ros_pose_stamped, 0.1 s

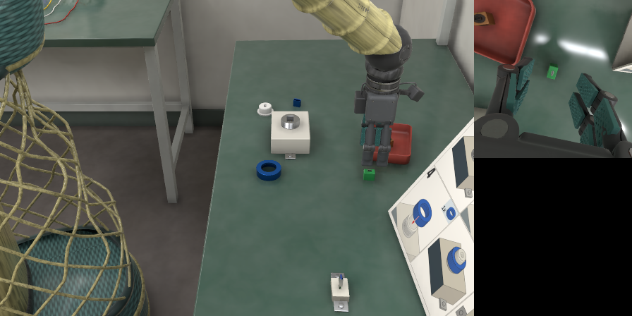R 774 -516 80, 0 -1 -100, -46 -89 1, 61. Base. Camera 220 -1298 764, 25 76 -60, 94 -34 -4
pose: {position: {x: 0.7740, y: -0.5164, z: 0.0803}, orientation: {x: 0.972, y: -0.237, z: -0.001, w: 0.003}}
gripper: {position: 0.0610}
base: {forward: 0.0000, left: 0.0000, turn_left: 0.000}

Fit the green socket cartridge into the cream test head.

pose: {position: {x: 0.7728, y: -0.5154, z: 0.0536}, orientation: {x: 0.972, y: -0.237, z: -0.001, w: 0.003}}
gripper: {position: 0.0325}
